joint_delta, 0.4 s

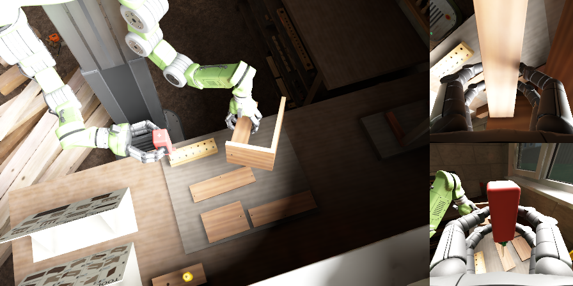R joints -16 -22 65 88 82 -84 74, 484 131 1291, 33 93 -17, 94 -33 0, 35, tips 18 -23 145, 18 28 146, -18 28 146, -18 -23 145. L joints 41 -15 56 88 83 -162 -87, 408 432 1064, 24 0 -97, 54 83 14, 53, tips 20 33 146, 18 -35 146, -18 -34 146, -18 35 146. Torso joints 826. Base. Camera 901 188 2208, -37 10 -92, 30 95 -2

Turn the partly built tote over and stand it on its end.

R524482480507529498462485t500538479i500446466m500446466r500549468 L373537524408255467515485t499460482i497556470m497555470r497444469 B500500500
